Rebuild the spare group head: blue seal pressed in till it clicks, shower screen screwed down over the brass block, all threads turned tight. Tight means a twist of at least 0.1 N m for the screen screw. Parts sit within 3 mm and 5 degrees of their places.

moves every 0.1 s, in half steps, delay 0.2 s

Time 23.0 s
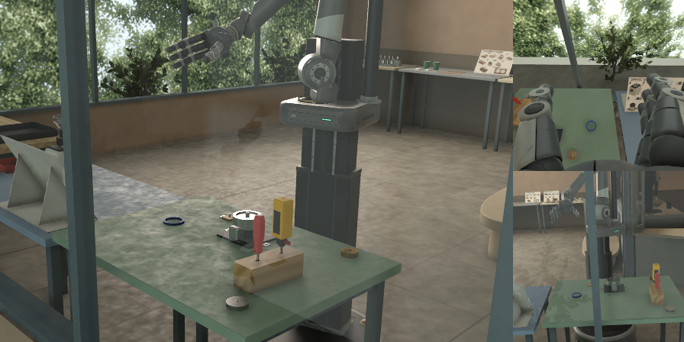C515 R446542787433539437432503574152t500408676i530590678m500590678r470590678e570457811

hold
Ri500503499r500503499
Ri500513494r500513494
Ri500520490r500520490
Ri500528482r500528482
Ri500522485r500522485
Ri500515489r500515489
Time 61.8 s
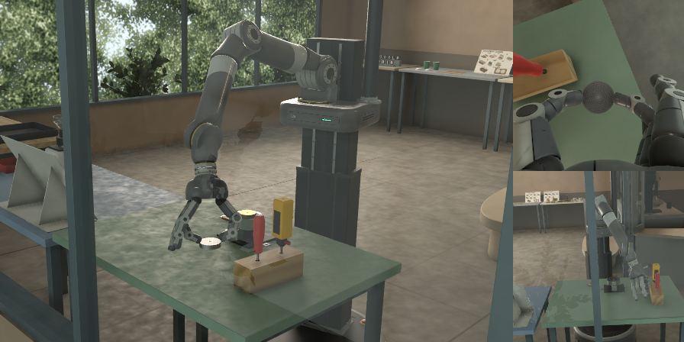C515 R471647641509590458405496469047t500464659i530595676m500534662r470595676e489524741

R529498602501498498500
R531500601
R533502602
R534500601501498496500
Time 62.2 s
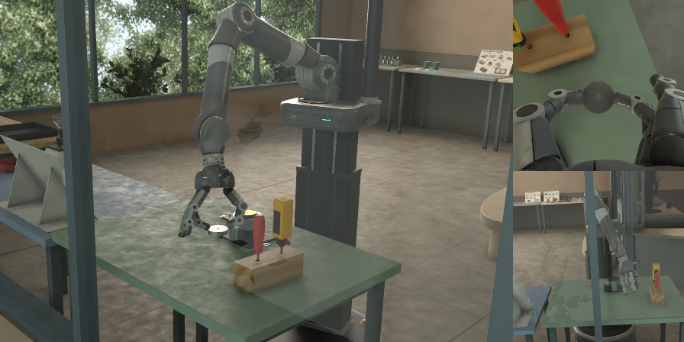C515 R476647665510590458405496469047t500464659i530595676m500534662r470595676e484511754

R534500601
R534500601
R534500601
R534502601501498498500
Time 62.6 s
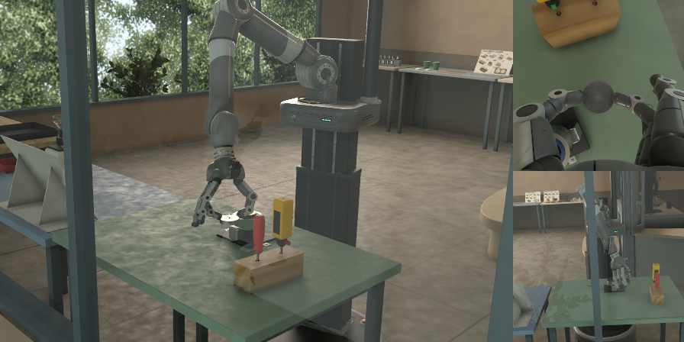C515 R483647688511590458405497468047t500464659i530595676m500534662r470595676e481503768

R532502597
R531502588
R528504579
R522510567
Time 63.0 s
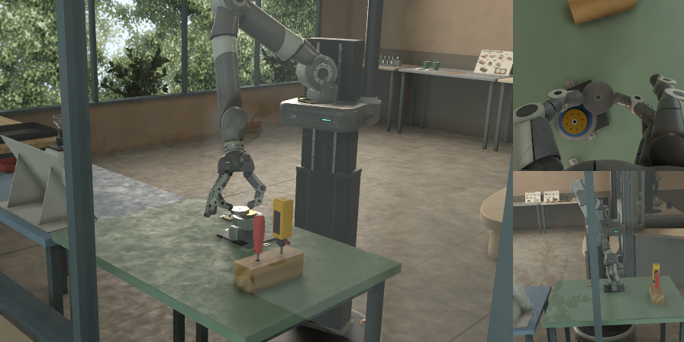C515 R491647709511590458405497468047t500464659i530595676m500534662r470595676e479497782

R518516553501498498500
R512520534
R505522516501500498500
R502514507
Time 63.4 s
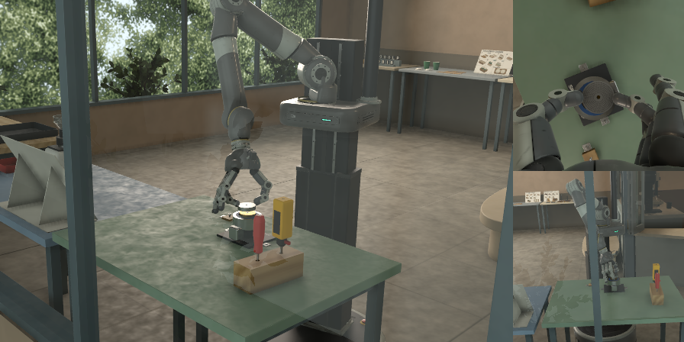C515 R495650723512590459406498467047t500464659i530595676m500534662r470595676e477497791

hold
hold
hold
R500500500500500503500
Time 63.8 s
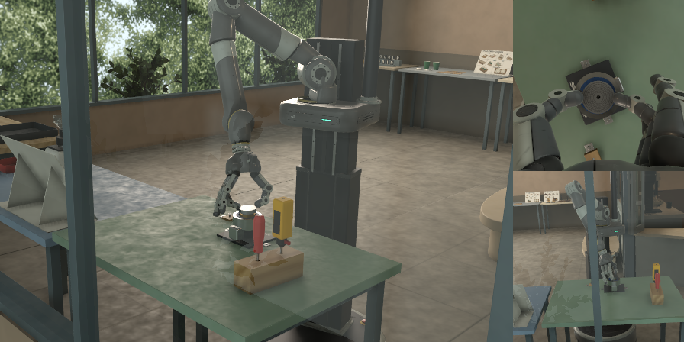C515 R496652725513590459406498467047t500464659i530595676m500534662r470595676e475499791

R500500500501500506500
R503500500501500506500
R502500501501500506500
R500500500502500504500
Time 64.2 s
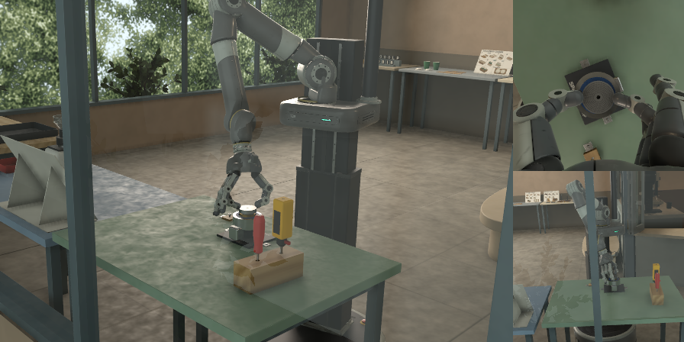C515 R496652724511591459406496467047t500464659i530595676m500534662r470595676e476499790

hold
hold
hold
R500500500498500499500
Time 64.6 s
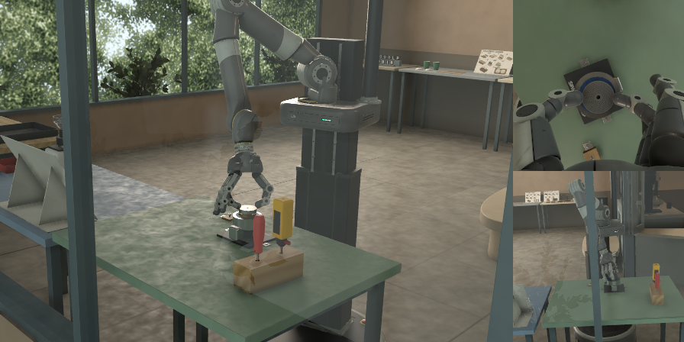C515 R496652724508591460406494467047t500464659i530595676m500534662r470595676e478497786

R500502500497500500500
R500504500
hold
R500502500
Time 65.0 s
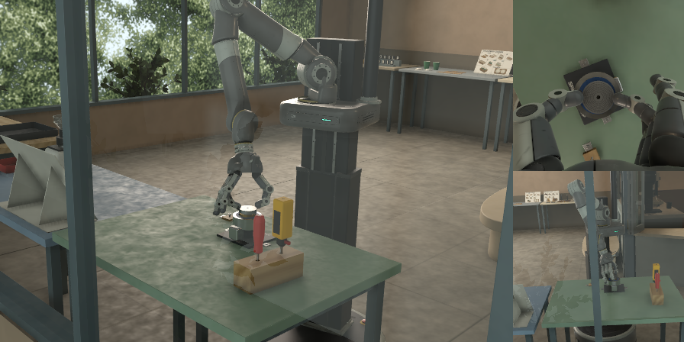C515 R496652724508591459406494467047t500464659i530595676m500534662r470595676e477498787

R500502500
R500504500e496504495
R500506500e496504495
Re498504496
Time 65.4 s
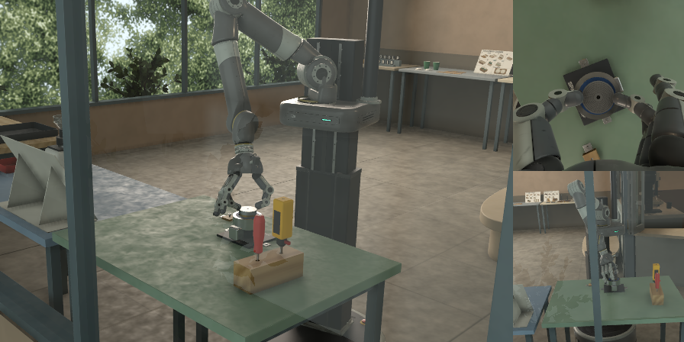C515 R496653724508591459406493467047t500464659i530595676m500534662r470595676e477499787

hold
hold
hold
R500502500
R500506500
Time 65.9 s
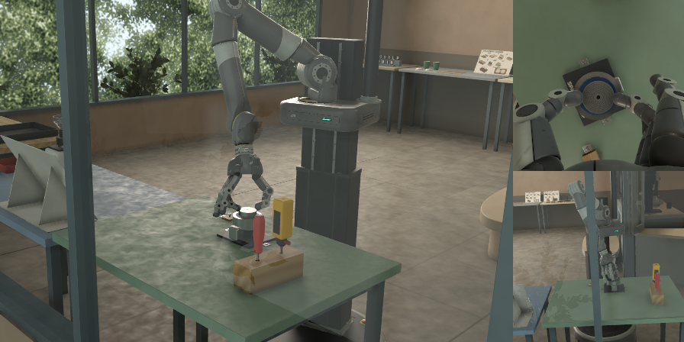C515 R496654724508591459406493467047t500464659i530595676m500534662r470595676e476499786

R500508500
R500508500
R500506500
R500504500
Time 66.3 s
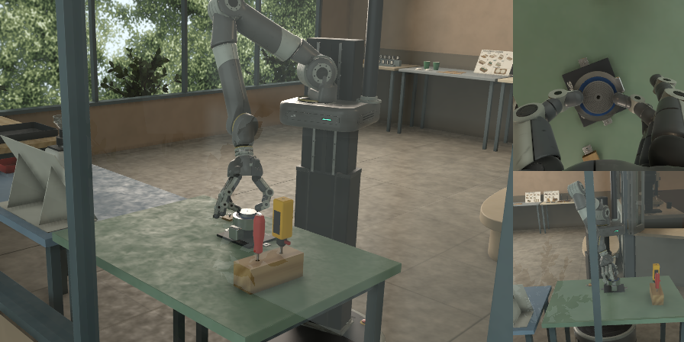C515 R496655724508591459406494467047t500464659i530595676m500534662r470595676e475500786

hold
hold
Rt500502499m500495498
Rt500501500m500499500
Rt500499502m500502503
Rt500498504m500503505
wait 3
Rt500499501
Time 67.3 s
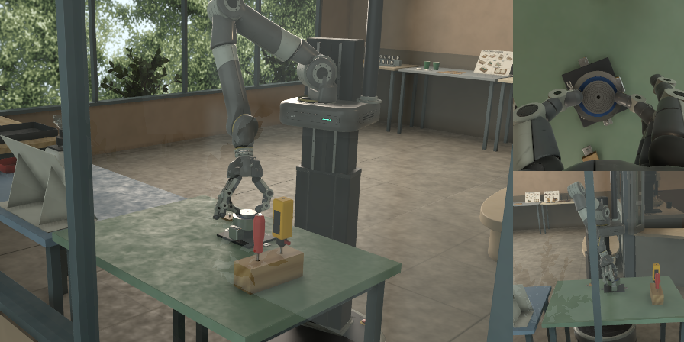C515 R496656724508591459406494467051t500463661i530595676m500537666r470595676e475501786

Rt500498500
hold
R501502498t500496501
R500500500
R499494504500502500500t500497501
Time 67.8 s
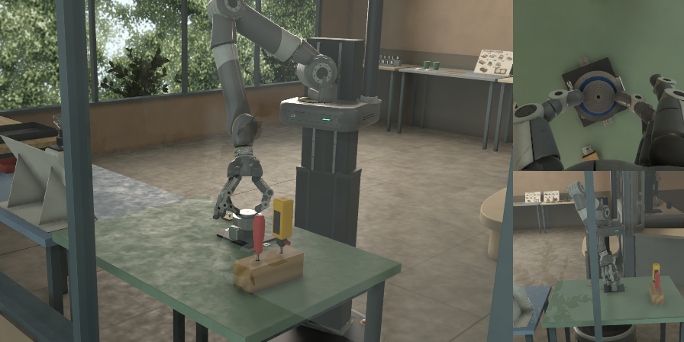C515 R496656724508591459406494467050t500463661i530595676m500537667r470595676e475501786

R497484510503506500500m500499499
R494480525507512498500t500498502i500510495m500500499r500510495
R488488543512522497500t500499502i500519489m500501499r500517490
R481496556517528498500i500520488m500502500r500517490
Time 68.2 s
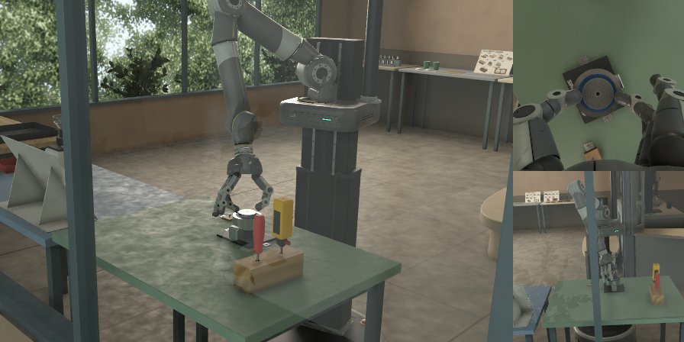C515 R495653726507591460405495470053t500460662i530595676m500537666r470595676e476499786

R479502562517530498500i500519487r500516489
R480506563518530496500i500513490r500514489
R479508564520532497500r500511491
R480510563520532497500i500505496r500507494
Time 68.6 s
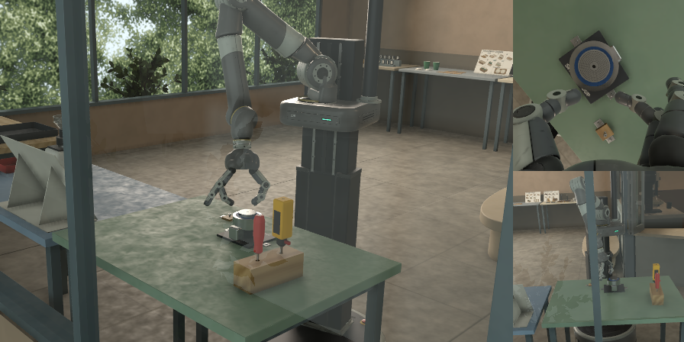C515 R491653739502595470400499491055t500459664i530617663m500538666r470615665e481492786

R479510562520530497500r500504497
R478512563520530497500
R478514563520532497500
R479516562520530497500
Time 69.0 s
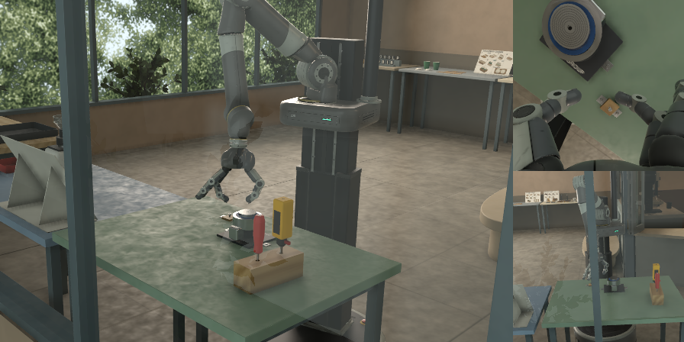C515 R487655751500598481401502512055t500460664i530624657m500538666r470624657e485490782

R481520558520528497500
R485524546517522498500
R488528529511514498500
R495522514506508499500
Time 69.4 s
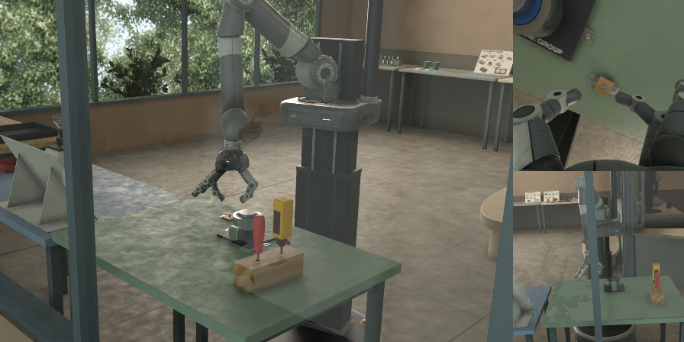C515 R482659767500600496407501537055t500460664i530624657m500538666r470625657e486491777

R499510504
hold
hold
R500510500t500508494m500492494
